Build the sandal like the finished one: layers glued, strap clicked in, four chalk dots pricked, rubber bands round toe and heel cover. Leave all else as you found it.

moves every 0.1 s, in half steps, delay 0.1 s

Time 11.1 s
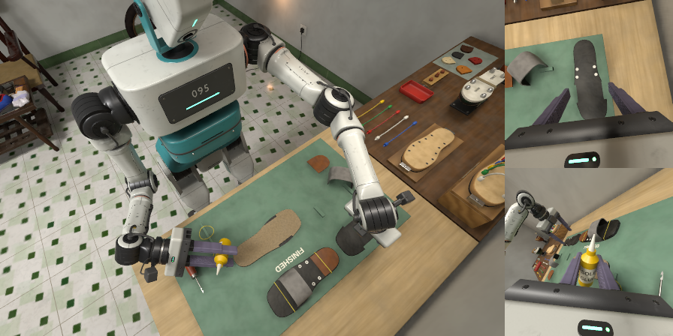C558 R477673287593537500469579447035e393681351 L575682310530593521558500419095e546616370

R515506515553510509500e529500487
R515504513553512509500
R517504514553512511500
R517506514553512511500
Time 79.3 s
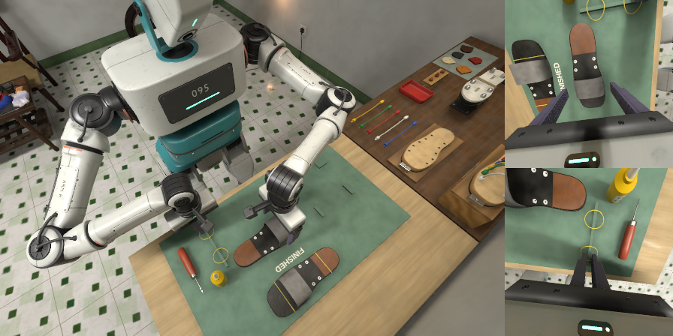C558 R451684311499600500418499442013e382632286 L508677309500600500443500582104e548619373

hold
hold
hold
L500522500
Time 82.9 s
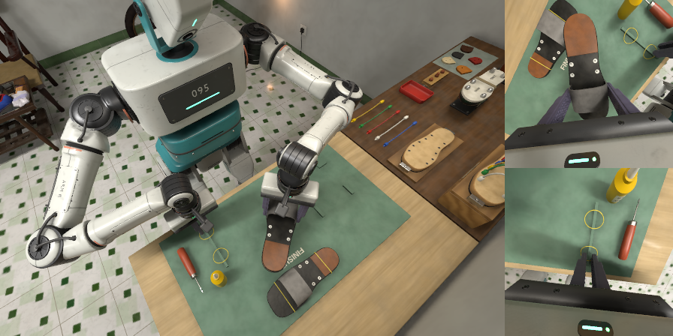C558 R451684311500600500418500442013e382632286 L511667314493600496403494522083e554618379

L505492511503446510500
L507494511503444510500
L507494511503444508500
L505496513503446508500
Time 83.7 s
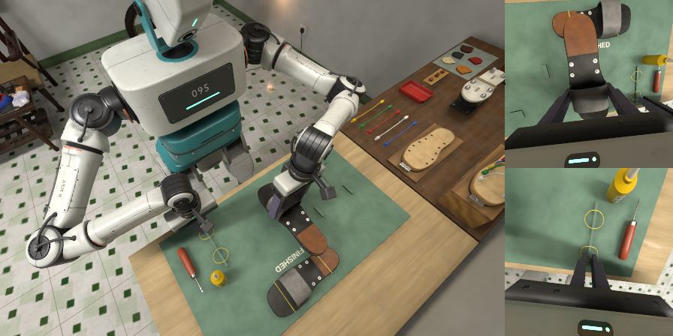C558 R451684311500600500418500442013e382632286 L514664319484598491424482437083e559621388

L507500511507446513500
L507500511507446513500
L507500513509446511500
L505502513509446511500
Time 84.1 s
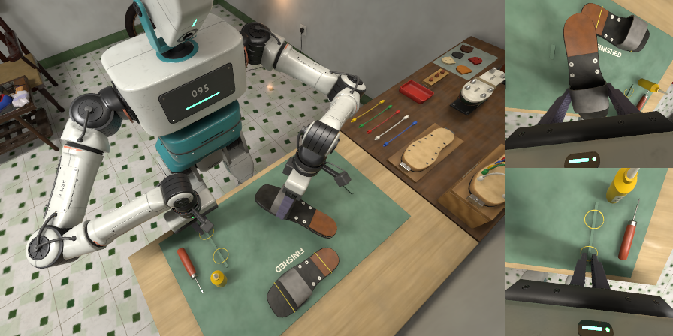C558 R451684311500600500418500442013e382632286 L515664322479597488459480411083e562624393

L507502513509446513500
L509504513511446513500
L509506515511446513500
L507508515511448513500
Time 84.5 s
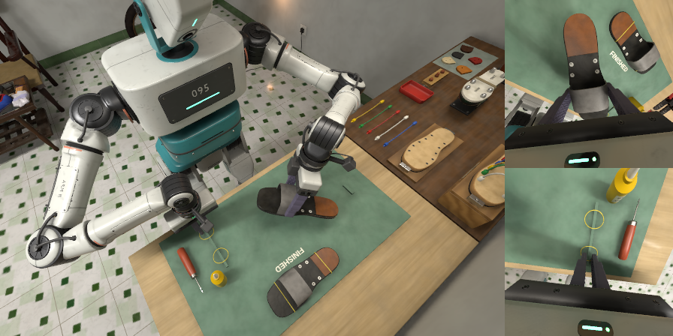C558 R451684311500600500418500442013e382632286 L516665324476596486500485401083e563626398

L508510517511450513500
L510514517511452513500
L510516517509462511500
L509518515507472509500
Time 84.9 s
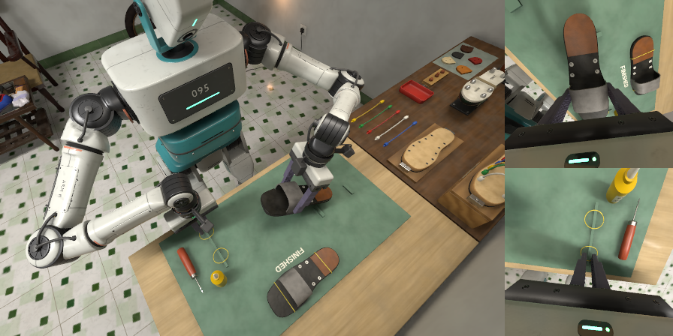C558 R451684311500600500418500442013e382632286 L518667328472595483539495408083e565629405

L505512509504486504500
L502504502502496500500
L500498500
L500498500500500500500
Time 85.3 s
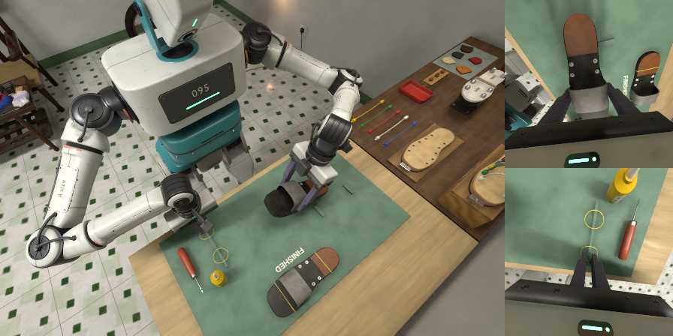C558 R451684311500600500418500442013e382632286 L520670330471594483551500414083e565630408

hold
R502502500
R500518500
R498532502
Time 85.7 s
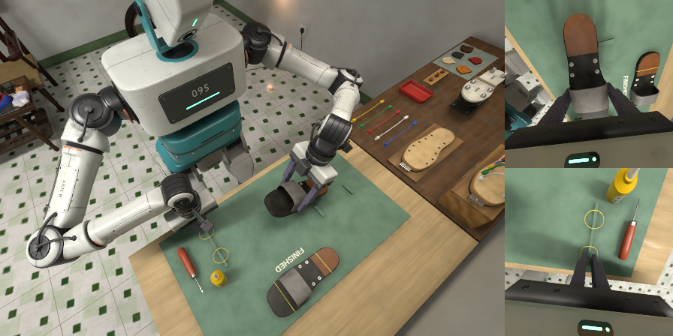C558 R451684311500600500418500442013e382632286 L520670330471594483551500414083e565630408

R498536500
R500532500
R500526500
R500520500
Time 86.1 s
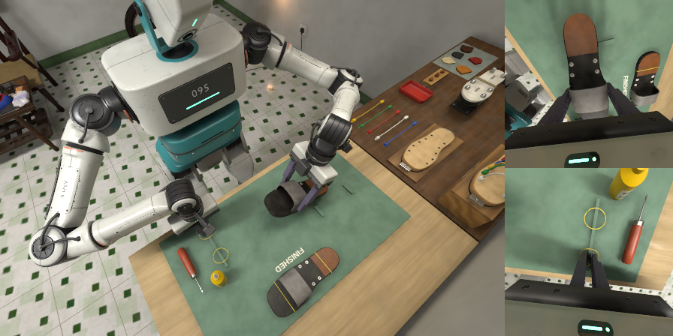C558 R451691311500600500418500442013e380635287 L520670330471594483551500414083e565630408

R500512500
hold
R500506500500498500500
hold
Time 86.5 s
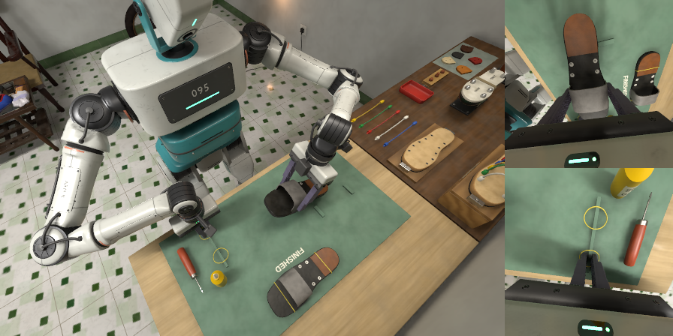C558 R451694311500600500418500442012e380635288 L520670330471594483551500414083e565630408

R500506500500500500500
R500504500
R500502500
R500500500500500500540
R500498500500500500540
R500498500500500500540
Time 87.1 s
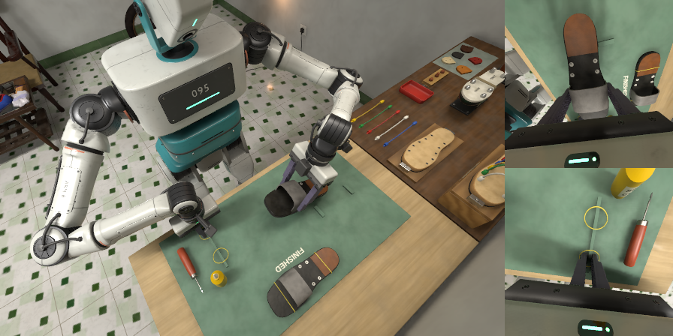C558 R451694311500600500419500442013e380636288 L520670330471594483551500414083e565630408

R500498500500500500540
R500500500500500500535
hold
hold
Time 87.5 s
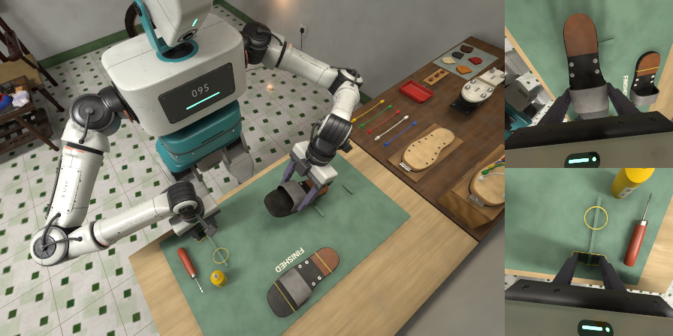C558 R451693311500600500419500442057e380635288 L520670330471594483551500414083e565630408

hold
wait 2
R502476500500498498500
R506454501502494496540
R518454502505482490540
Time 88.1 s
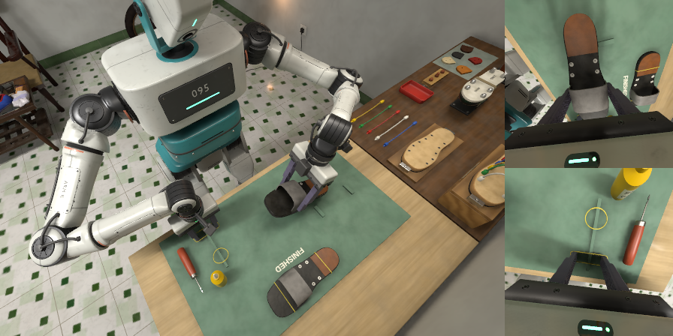C558 R451690311501600501419501441059e380635287 L520670330471594483551500414083e565630408

R532464503507470485540
R542470504508462479531
R548474505508456475500
R550476505507454473500
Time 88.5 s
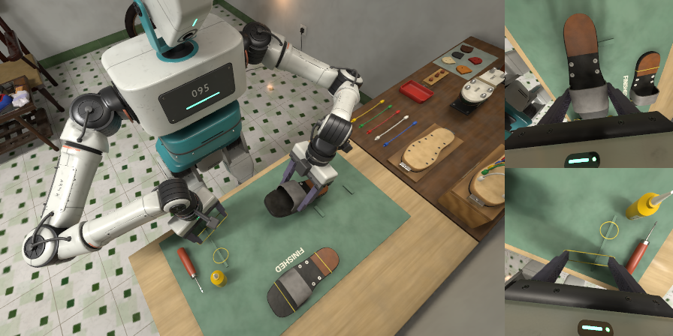C558 R458682311513599508437514424097e380632286 L520670330471594483551500414083e565630408

R550476507505454470500
R548474505503456468500
R548474505501456468500
R550472507499456466500
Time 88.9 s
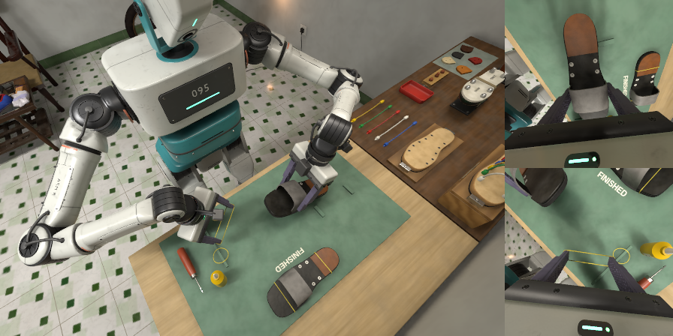C558 R468677312528594517467526409097e377631286 L520670330471594483551500414083e565630408

R550472507497456466500
R548472505493458463500
R548472505491460463500
R548472505491462463500
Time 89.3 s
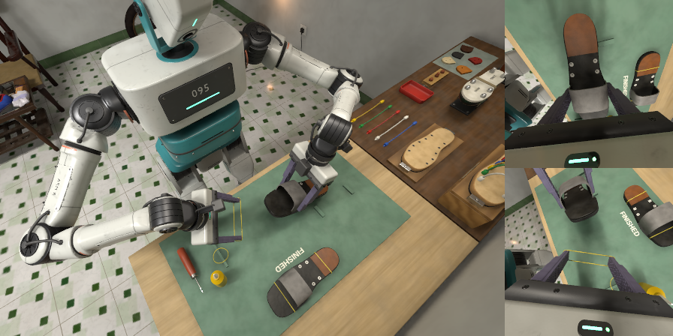C558 R479671314545585527505527404097e376632287 L520670330471594483551500414083e565630408

R548472505490464461500
R546472504488466461500
R542472504487468463500
R534478503489476469500
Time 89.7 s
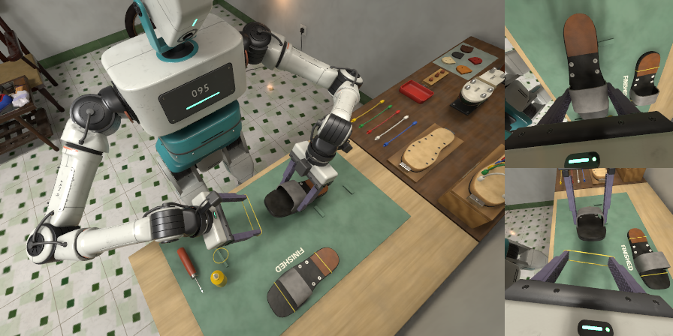C558 R490664315560571536541511410097e377635288 L520670330471594483551500414083e565630408

R526486502492484477500
R514492501495492487500
hold
hold
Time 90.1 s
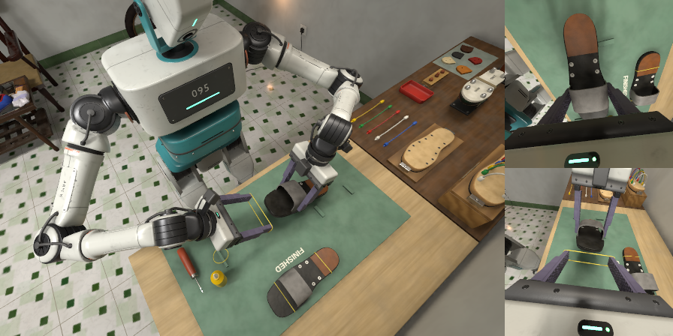C558 R495661315566564539551500414097e378638289 L520670330471594483551500414083e565630408

hold
hold
R509508507502500500500
R519514514502500498500
R526516519
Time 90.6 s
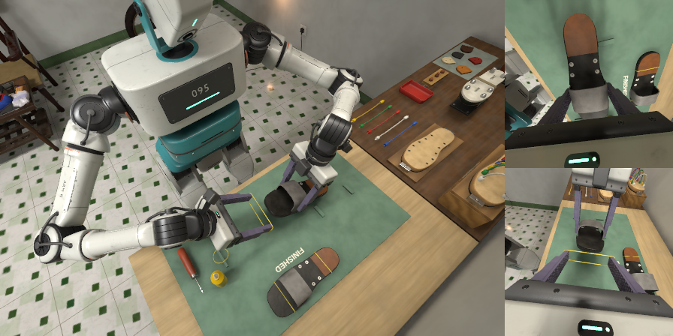C558 R496662315566564539551500414097e379638289 L520670330471594483551500414083e565630408

R530514519
R532512519
R532512519
R530512519
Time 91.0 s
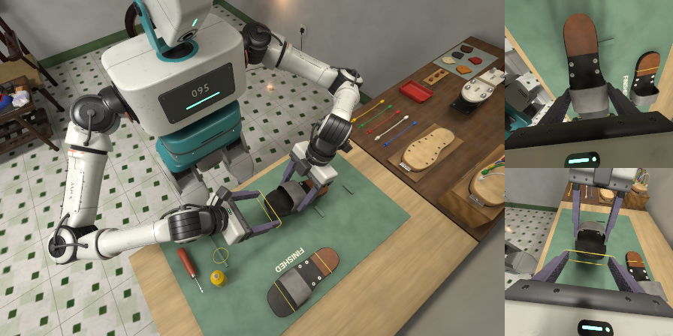C558 R502665320566563540551500414097e385642290 L520670330471594483551500414083e565630408

R530512519
R532510519
R530508519
R519492512
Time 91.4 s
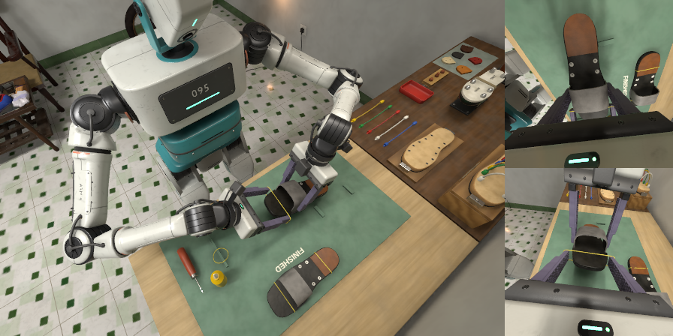C558 R509668324566563540551500414097e392644290 L520670330471594483551500414083e565630408

R510476505
R506470503
R506470503
R506478503
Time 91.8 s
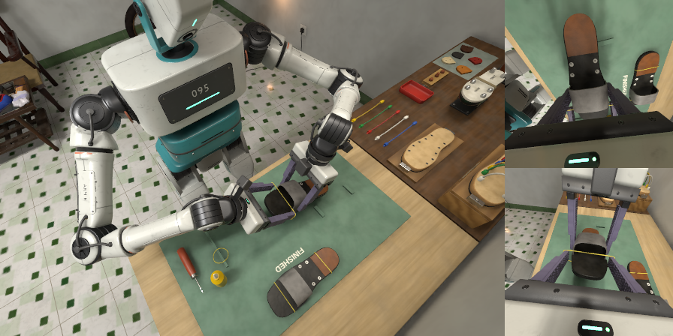C558 R512665325566564540551501414097e396643290 L520669330470594482551500414083e565630409

R504486502500500498490
R502492502502500498490
R502494502502500496490
hold
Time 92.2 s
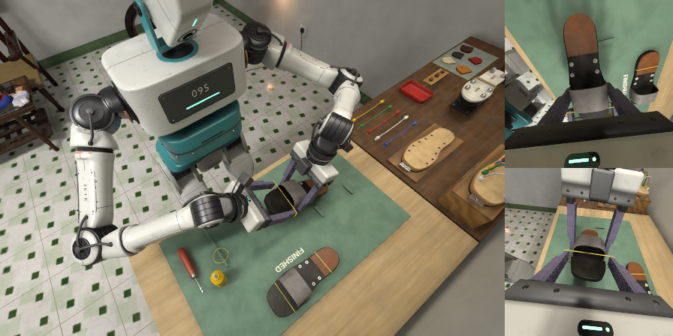C558 R512663325566564539551501414098e397642289 L520669330470594482550500414083e566630409

R500494502500500498490
R502492502500500498490
R502492504502500498490
hold
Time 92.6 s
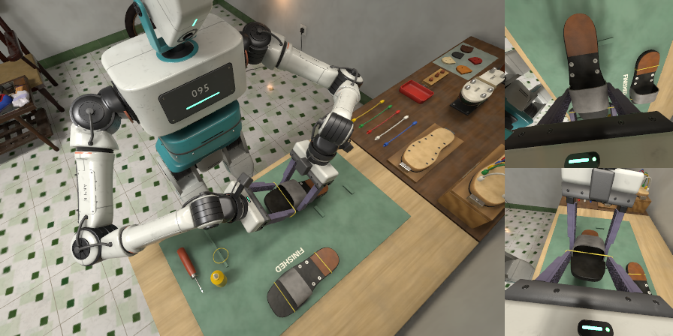C558 R512663325566564539551500414088e397642289 L520669330470594482550500413083e565630409

hold
R504496500500502498490
R502496502500500498490
R502496502500500498490
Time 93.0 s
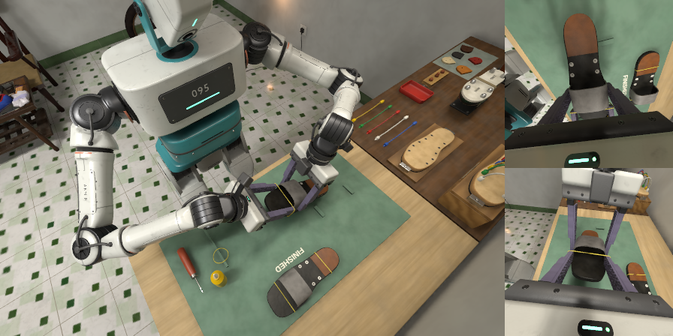C558 R512662326566564540551501414077e397642289 L520669330470594482551500414083e565630409

R500496500500500498490
R500498500500500498490
R500498500502500498490
R502498502502500498490
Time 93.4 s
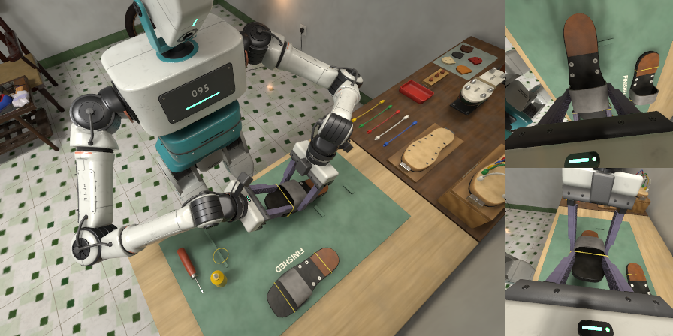C558 R512662326566564539551500414059e397642289 L520670330470594482551500414083e565630409

R502496500500500498490
R500496502500500500490
R500498500500500500490
R502498500500500498490
